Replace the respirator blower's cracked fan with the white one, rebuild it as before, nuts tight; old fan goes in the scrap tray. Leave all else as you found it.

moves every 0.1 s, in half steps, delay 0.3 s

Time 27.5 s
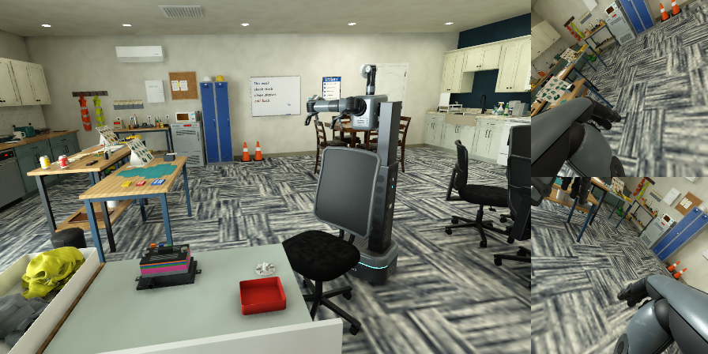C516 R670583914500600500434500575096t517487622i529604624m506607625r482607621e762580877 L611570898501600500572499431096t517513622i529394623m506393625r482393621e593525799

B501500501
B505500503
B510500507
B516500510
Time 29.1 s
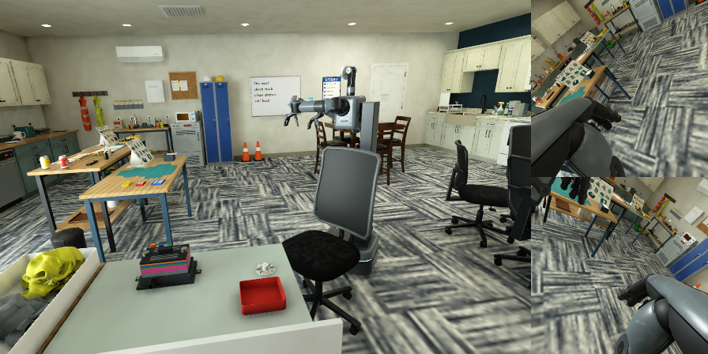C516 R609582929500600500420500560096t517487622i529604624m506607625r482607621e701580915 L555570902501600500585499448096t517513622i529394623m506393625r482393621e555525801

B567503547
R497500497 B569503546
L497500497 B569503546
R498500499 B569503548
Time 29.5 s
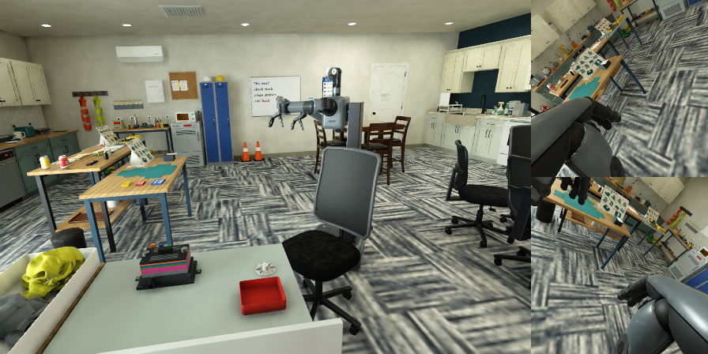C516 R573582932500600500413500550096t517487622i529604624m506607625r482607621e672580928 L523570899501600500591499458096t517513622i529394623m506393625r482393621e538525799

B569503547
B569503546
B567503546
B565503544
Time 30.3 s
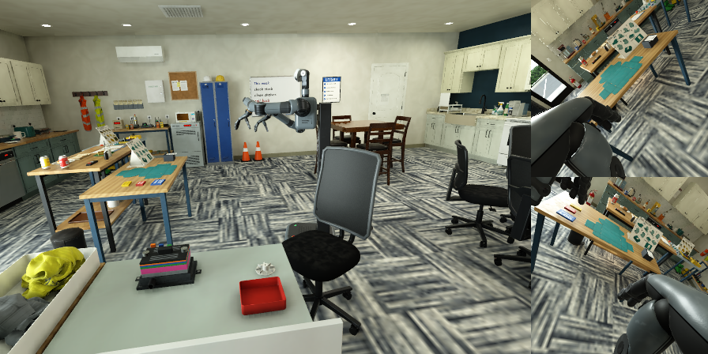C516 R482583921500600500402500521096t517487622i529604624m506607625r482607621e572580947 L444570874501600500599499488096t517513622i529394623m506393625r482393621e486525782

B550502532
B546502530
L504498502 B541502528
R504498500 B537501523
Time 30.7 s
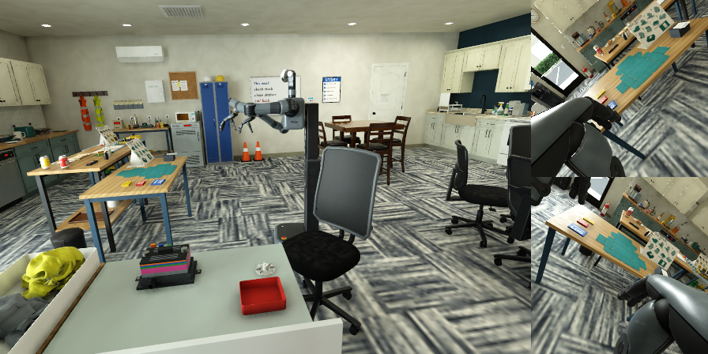C516 R451583911500600500401500511096t517487622i529604624m506607625r482607621e543580946 L419570860501600500600499498096t517513622i529394623m506393625r482393621e473525774

B532501519
B526501516
R505498504 L505498504 B520501513
R506498502 B515501508
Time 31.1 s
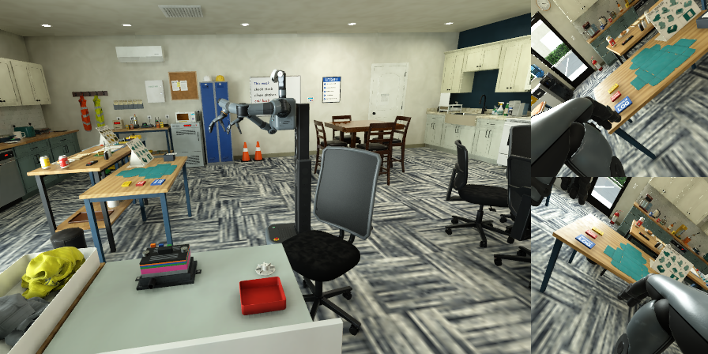C516 R424583898500600500400500501096t517487622i529604624m506607625r482607621e510580942 L397570845501600501600499508096t517513622i529394623m506393625r482393621e458525764

B510501505
hold
hold
hold
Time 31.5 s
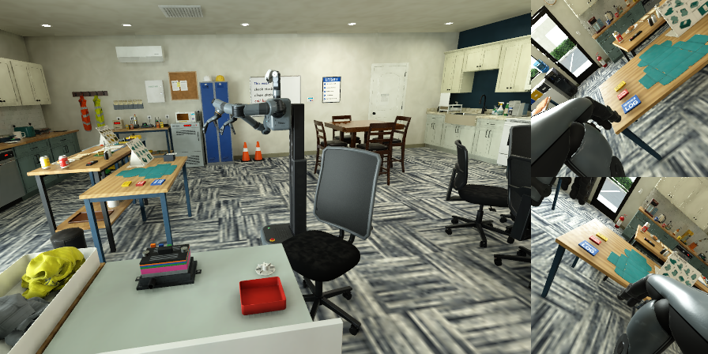C516 R414583893500600500400500497096t517487622i529604624m506607625r482607621e501580941 L389570839501600501599499512096t517513622i529394623m506393625r482393621e454525761

hold
hold
hold
hold
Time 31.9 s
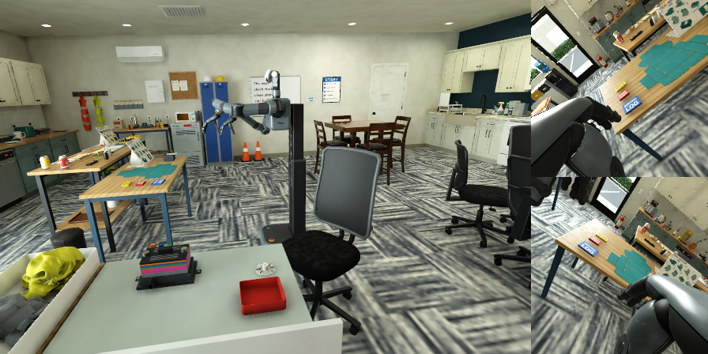C516 R414582893500600500400500497096t517487622i529604624m506607625r482607621e500580941 L389570839501600500599499512096t517513622i529394623m506393625r482393621e453525761

hold
hold
B500500500
B502500501
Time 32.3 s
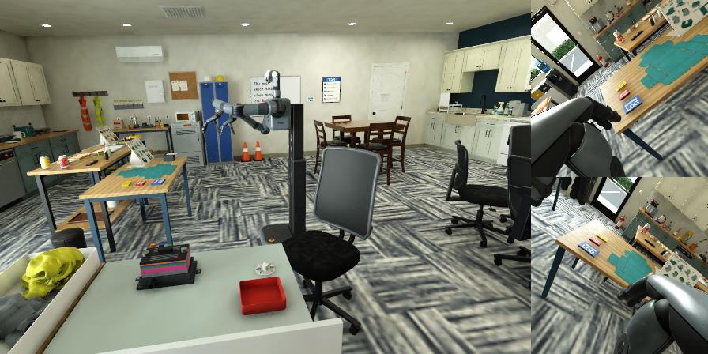C516 R414583892500600500400500497096t517487622i529604624m506607625r482607621e500580941 L388570838501600501599499512096t517513622i529394623m506393625r482393621e453525761

B505500504
B509500507
B513500509
B517500510
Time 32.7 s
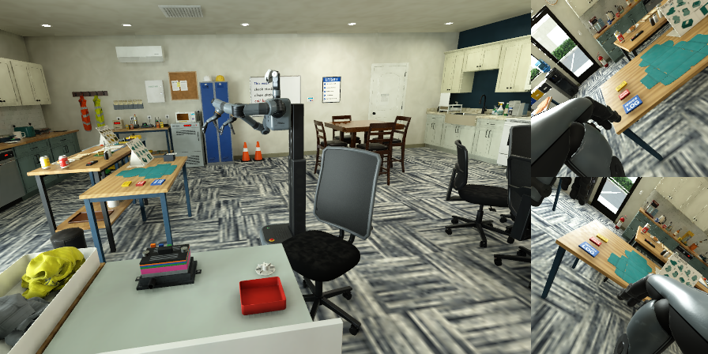C516 R414582892500600500400500497096t517487622i529604624m506607625r482607621e500580940 L389570838501600500599499512096t517513622i529394623m506393625r482393621e453525760

B521500512
B525500515
B528500518
B531500521
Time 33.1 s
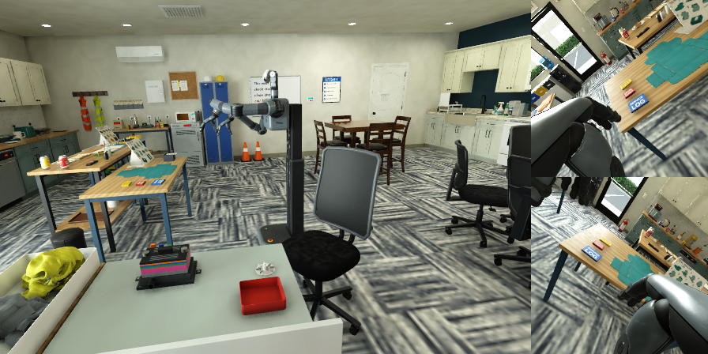C516 R405582886500600500400500492096t517487622i529604624m506607625r482607621e487580937 L382570830501600500599499517096t517513622i529394623m506393625r482393621e450525755

B535500524
R499500497 B539500528
B542501532
L497502497 B545501536
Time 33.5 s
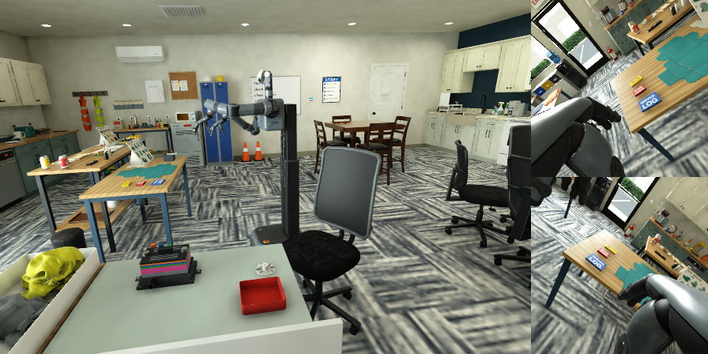C516 R389582875500600500401500485096t517487622i529604624m506607625r482607621e466580931 L370570818501600500597499523096t517513622i529394623m506393625r482393621e442525746

B548501537
R500500496 B550501539
L501500498 B553502543
B556502546
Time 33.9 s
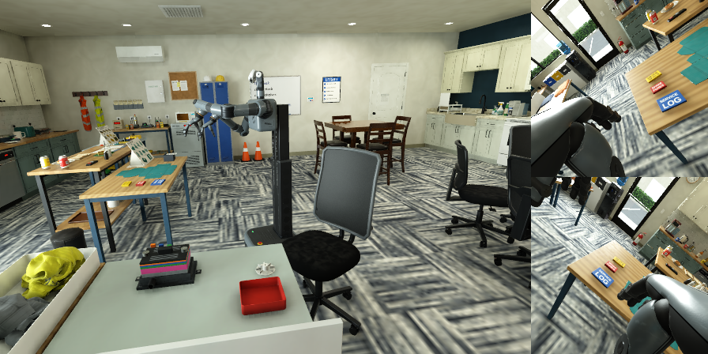C516 R367582856500600500403500475096t517487622i529604624m506607625r482607621e437580919 L354570797501600501594499533096t517513622i529394623m506393625r482393621e433525733

R499500497 B558502546
B560502547
B562503550
B565503553
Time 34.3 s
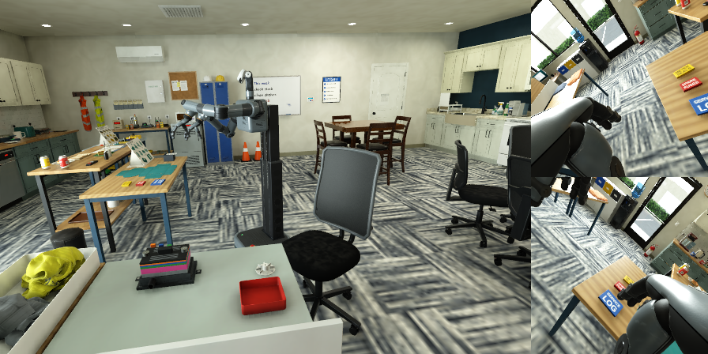C516 R346582832500600500407500464096t517487622i529604624m506607625r482607621e412580905 L340570772500600500590499544096t517513622i529394623m506393625r482393621e427525720

L502500496 B566503553
B567503553
B568504554
B569504555
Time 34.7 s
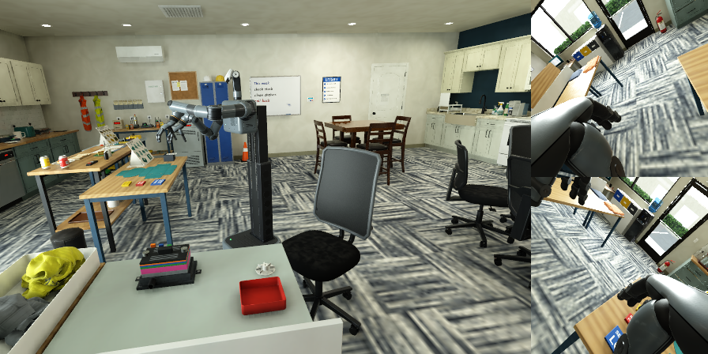C516 R322583797500600500413500450096t517487622i529604624m506607625r482607621e376580880 L326570738500600501582499557096t517513622i529394623m506393625r482393621e419525699

B570504555
B571504554
B571504555
B571504556
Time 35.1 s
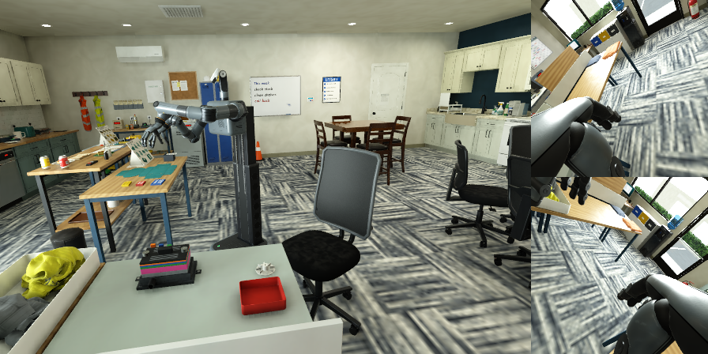C516 R303583755500600500423500436096t517487622i529604624m506607625r482607621e342580846 L316570697500600501571499570096t517513622i529394623m506393625r482393621e415525675

B571504556
B571504555
B570504555
B569504555
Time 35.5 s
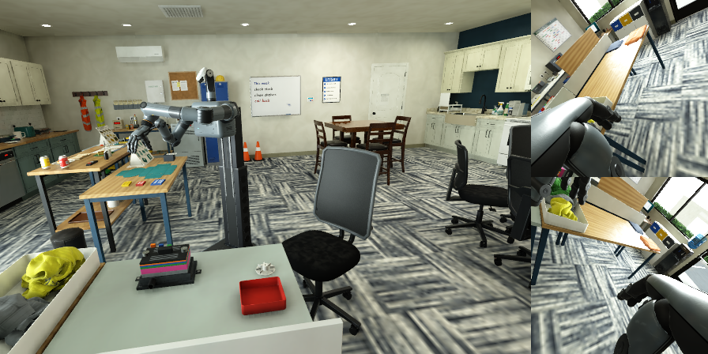C516 R290583709501600500435500424096t517487622i529604624m506607625r482607621e313580805 L313570654500600501558499581096t517513622i529394623m506393625r482393621e415525649

B568504553
B568504551
B566504550
B564504549
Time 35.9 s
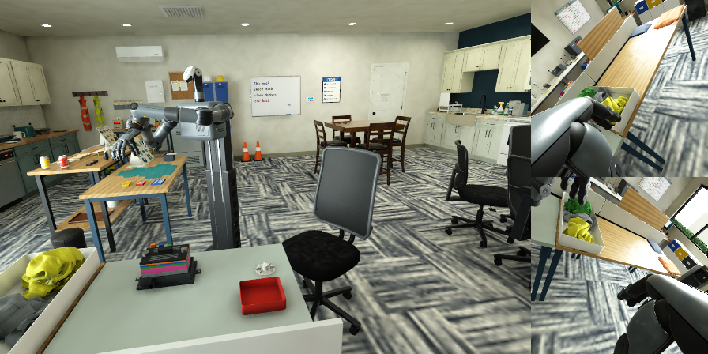C516 R286583661501600500449500414096t517487622i529604624m506607625r482607621e292580760 L319570611500600501543499590096t517513622i529394623m506393625r482393621e419525624

B562503547
B561503544
B558503543
B556503542
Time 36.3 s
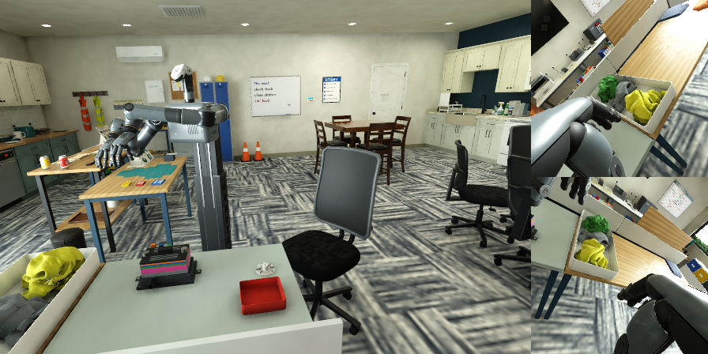C516 R291583611500600500466500406096t517487622i529604624m506607625r482607621e277580703 L332570567500600501525499597096t517513622i529394623m506393625r482393621e430525597

B554502539
B551502536
B548502534
B545501533
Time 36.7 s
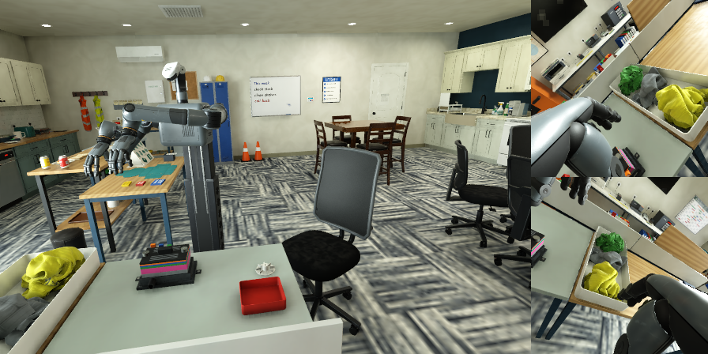C516 R300583577500600500478500402096t517487622i529604624m506607625r482607621e274580673 L346570539500600501513499599096t517513622i529394623m506393625r482393621e438525583

B542501529
L498498504 B539501528
B535501526
B531501522
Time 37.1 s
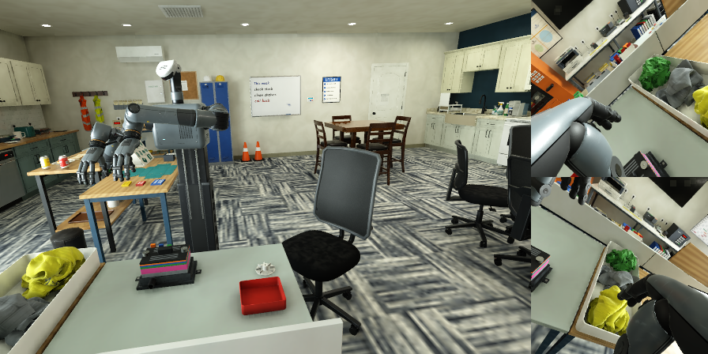C516 R311583546500600500490500401096t517487622i529604624m506607625r482607621e275580638 L362570514500600501501499600096t517513622i529394623m506393625r482393621e448525569

B528500519
B525500516
R496498505 L497498503 B521500515
B518500513
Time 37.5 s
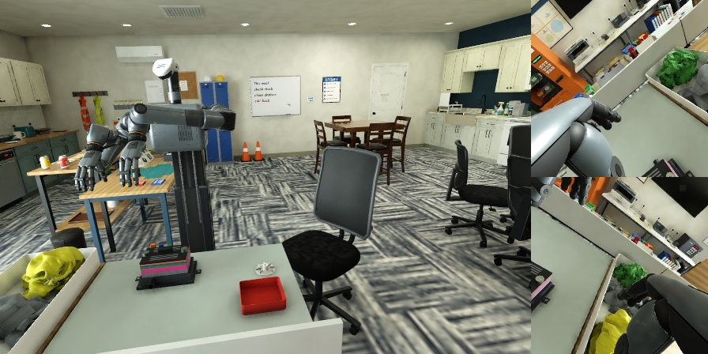C516 R323583524500600500499500400096t517487622i529604624m506607625r482607621e278580613 L376570497500600501492499600096t517513622i529394623m506393625r482393621e456525559

B514500510
R501500503 L501498503 B509500508
B505500506
hold
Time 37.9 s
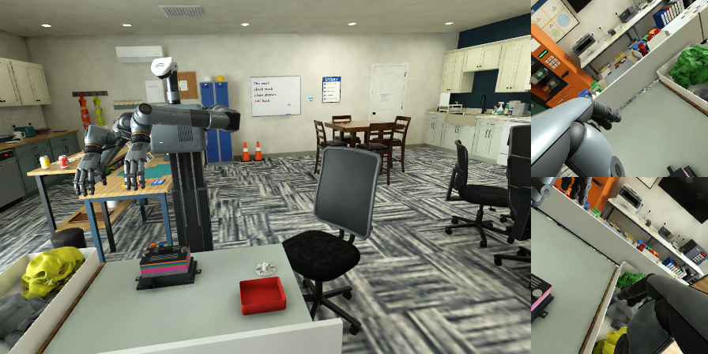C516 R329583512500600500504500400096t517487622i529604624m506607625r482607621e281580599 L384570487499600501487499599096t517513622i529394623m506393625r482393621e461525553

hold
R499498502
hold
hold
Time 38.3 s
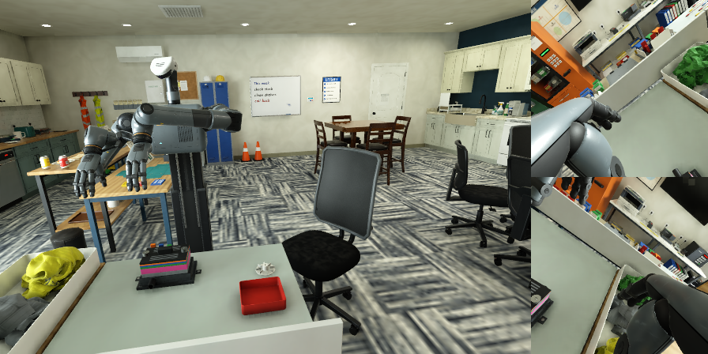C516 R331583509500600500505500400096t517487622i529604624m506607625r482607621e282580595 L386570485499600501486499599096t517513622i529394623m506393625r482393621e462525551

hold
hold
hold
hold
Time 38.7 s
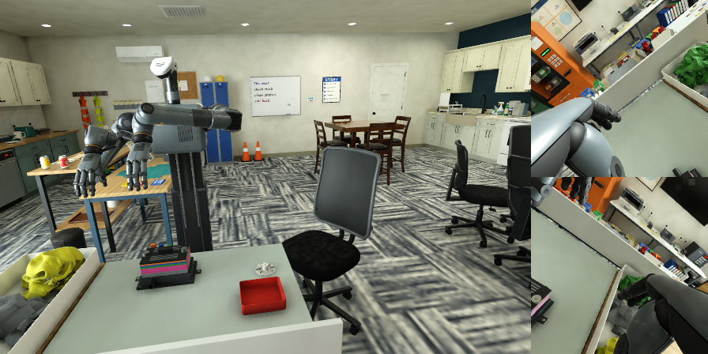C516 R331583509500600500505500400096t517487622i529604624m506607625r482607621e282580595 L386570485500600501486499599096t517513622i529394623m506393625r482393621e463525552

L499500502
L497502503501500503500
L491506507504502506500
L484510513508502512500
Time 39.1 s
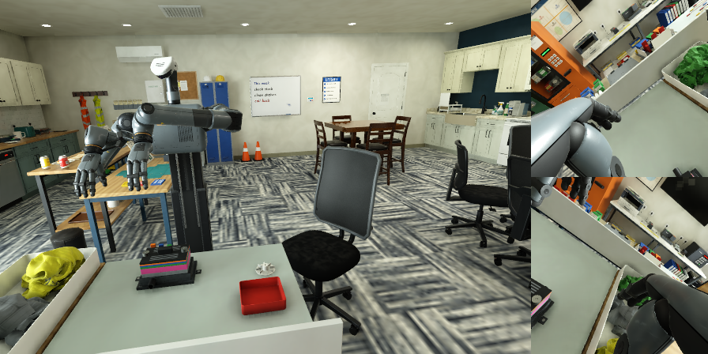C516 R332583509500600500505500400096t517487622i529604624m506607625r482607621e282580594 L387570485499600501486499599096t517513622i529394623m506393625r482393621e463525552

L477512519510502517500e504506502
L471514523513502521500e504504502
L465512527516502524500e506510502
L458512533520502530500e505520504
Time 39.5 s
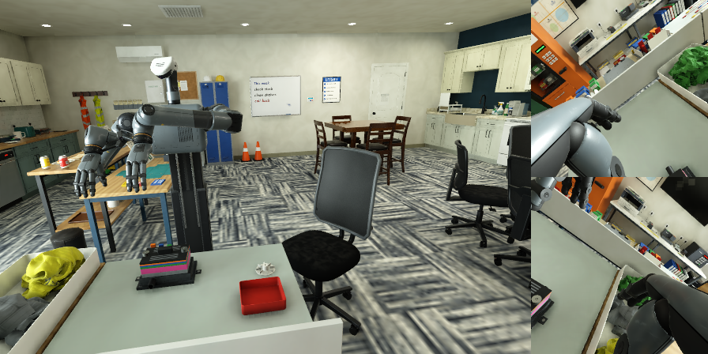C516 R332583509500600500505500400096t517487622i529604624m506607625r482607621e282580594 L384572487493600505487494599096t517513622i529394623m506393625r482393621e463527552

Re499498502 L452508537522502535500e507522505
L449502540524500540500e510522506
L446498541527496544500e510524506
L445484538530494549500e508522506
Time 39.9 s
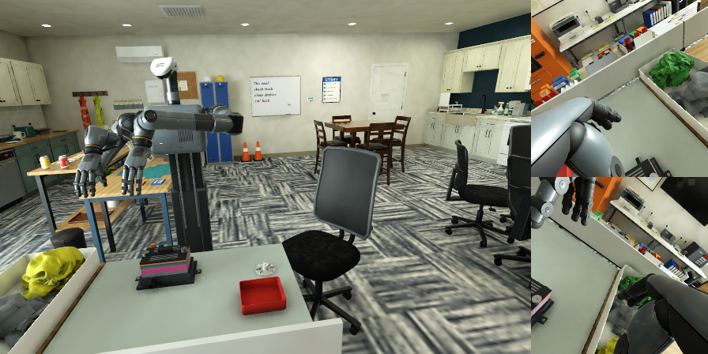C516 R332582509500600500505500400096t517487622i529604624m506607625r482607621e282580595 L376574493477596516490481598096t517513622i529394623m506393625r482393621e464529552

L446476536534492553500e511528509
L448464531537488556500e511534511
L452452521540484560500e511532511
L461442512544480561500e514534514
